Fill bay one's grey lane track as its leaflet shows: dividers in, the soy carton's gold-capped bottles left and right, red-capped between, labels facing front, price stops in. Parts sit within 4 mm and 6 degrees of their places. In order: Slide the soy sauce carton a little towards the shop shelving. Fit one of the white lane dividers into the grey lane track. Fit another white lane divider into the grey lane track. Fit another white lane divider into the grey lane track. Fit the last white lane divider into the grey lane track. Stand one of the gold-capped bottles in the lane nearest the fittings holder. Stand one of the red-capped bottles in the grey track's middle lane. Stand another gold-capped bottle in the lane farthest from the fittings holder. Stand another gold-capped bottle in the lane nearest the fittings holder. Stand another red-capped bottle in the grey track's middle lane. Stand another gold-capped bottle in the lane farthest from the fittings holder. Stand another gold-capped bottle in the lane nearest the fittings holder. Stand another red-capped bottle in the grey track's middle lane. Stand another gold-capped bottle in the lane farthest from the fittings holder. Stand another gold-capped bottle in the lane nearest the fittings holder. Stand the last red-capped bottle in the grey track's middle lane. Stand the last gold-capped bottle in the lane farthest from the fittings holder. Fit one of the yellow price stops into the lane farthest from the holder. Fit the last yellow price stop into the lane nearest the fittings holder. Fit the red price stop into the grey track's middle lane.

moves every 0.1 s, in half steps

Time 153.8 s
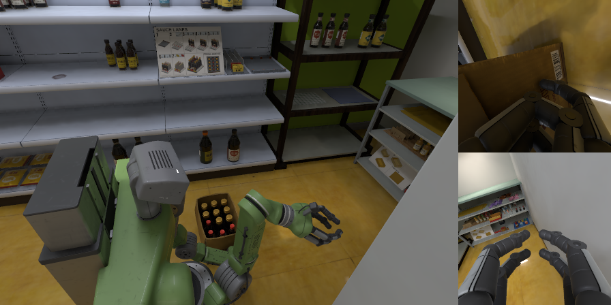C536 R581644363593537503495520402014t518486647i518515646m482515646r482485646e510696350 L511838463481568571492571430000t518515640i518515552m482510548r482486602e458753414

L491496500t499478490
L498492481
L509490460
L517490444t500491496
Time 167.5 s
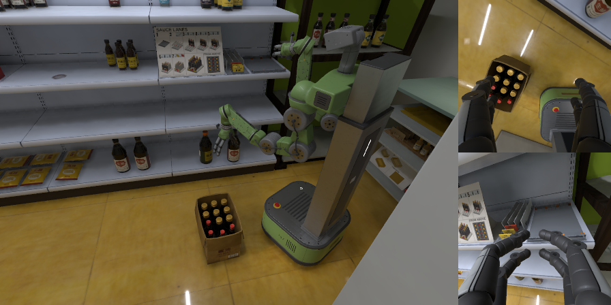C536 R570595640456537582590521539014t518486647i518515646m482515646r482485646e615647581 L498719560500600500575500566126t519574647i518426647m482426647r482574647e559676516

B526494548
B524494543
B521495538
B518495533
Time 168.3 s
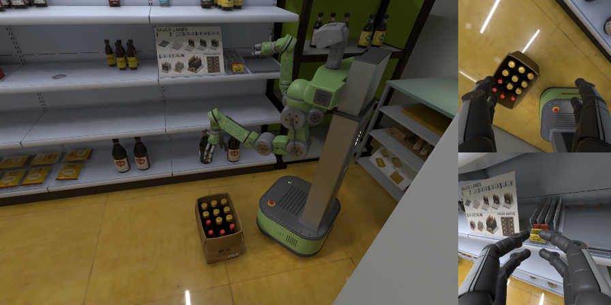C536 R540595639442537573581520555014t518486647i518515646m482515646r482485646e594647590 L485719546500600500562500579126t519574647i518426647m482426647r482574647e552676515

hold
hold
hold
hold
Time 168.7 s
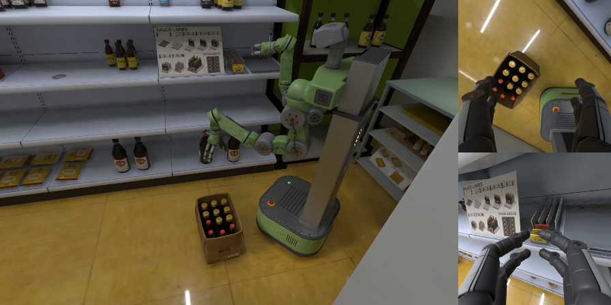C536 R539595639441537572581520555014t518486647i518515646m482515646r482485646e593647590 L485719546500600500561500579126t519574647i518426647m482426647r482574647e552676515

hold
hold
hold
hold
R500502509
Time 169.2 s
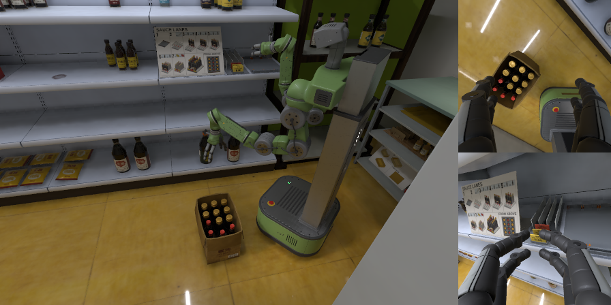C536 R539595639441537572581520555014t518486647i518515646m482515646r482485646e593647590 L485719546500600500561500579126t519574647i518426647m482426647r482574647e552676515

R497506521499502498500e489502519
R493510544496504497500e479502533
R487516563496504496500e479500547
R480522581495504494500e484500557
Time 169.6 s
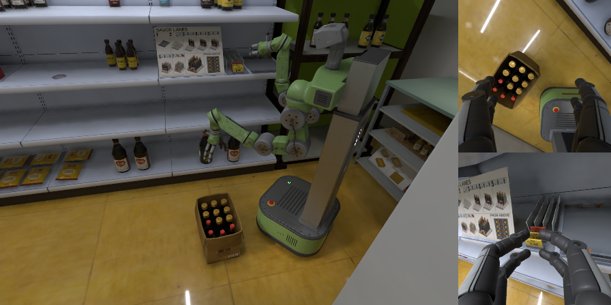C536 R536598650444540573583519553014t518486647i518515646m482515646r482485646e590647597 L485719546500600500561500579126t519574647i518426647m482426647r482574647e552677515

R478526594495506494500e488498562
R479526600495506494500e489496564
R479526600494506492500e488496562
R477526601495506494500
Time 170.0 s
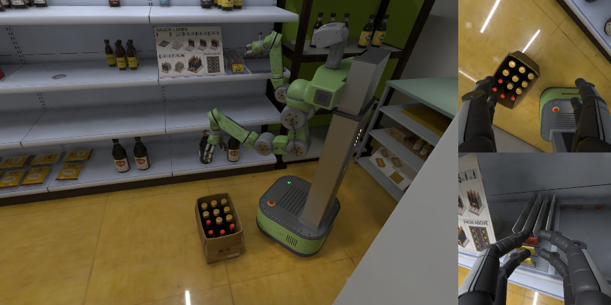C536 R532603669450547573586517548014t518486647i518515646m482515646r482485646e587646610 L485719546500600500561500579126t519574647i518426647m482426647r482574647e552676515

R477528601495506494500
R476528599495506494500
R477526597495506494500
R480522586496504496500
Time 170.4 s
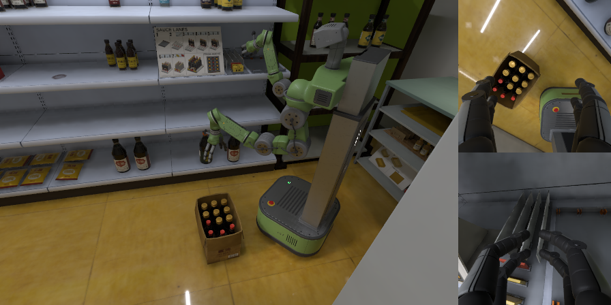C536 R526610693457554572589514543014t518486647i518515646m482515646r482485646e585643621 L485719546500600500561500579126t519574647i518426647m482426647r482574647e552676515

R484518571496504497500
R488512548499504498500
R495506530501502497500
R497502513
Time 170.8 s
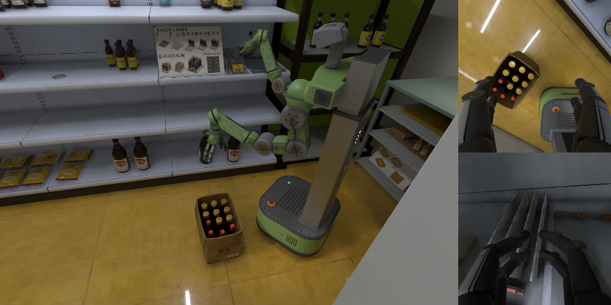C536 R524613702460556572591513541014t518486647i518515646m482515646r482485646e584639627 L485719546500600500561500579126t519574647i518426647m482426647r482574647e552676515

hold
R502498499501500502500
hold
hold
R501508502
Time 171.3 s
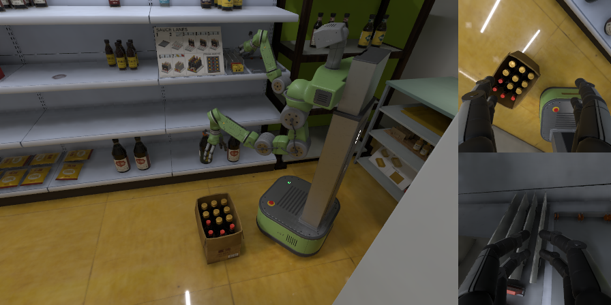C536 R524613703459556572590513541014t518486647i518515646m482515646r482485646e584640627 L485719546500600500561500579126t519574647i518426647m482426647r482574647e552676515

R500520504
R497534513
R497544517
R496546520
